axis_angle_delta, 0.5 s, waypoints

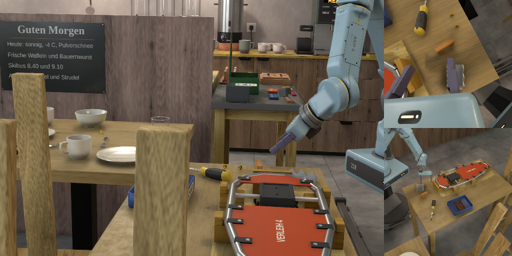R 482 90 107, 49 -53 -70, -62 -77 15, 72. Base. Camera 1077 1417 445, -25 -95 -21, -97 25 2

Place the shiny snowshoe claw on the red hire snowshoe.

position: -7.0 -0.9 -6.7; rotation: 0.37 -0.69 -0.62 12.2; gripper: 7.2
base: 0.0 0.0 0.0
